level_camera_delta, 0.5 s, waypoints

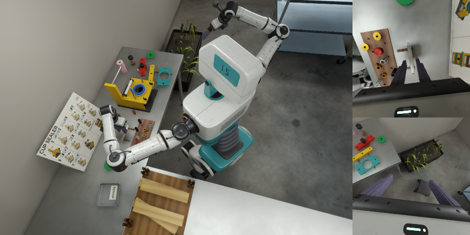R 148 926 1097, -31 87 39, 78 0 62, 128. L -458 1149 513, 0 100 0, -96 0 27, 32. Base. Camera 1209, -8 89 46, 100 9 0

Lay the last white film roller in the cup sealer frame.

R500500500 L501512501499500499500 B500500500
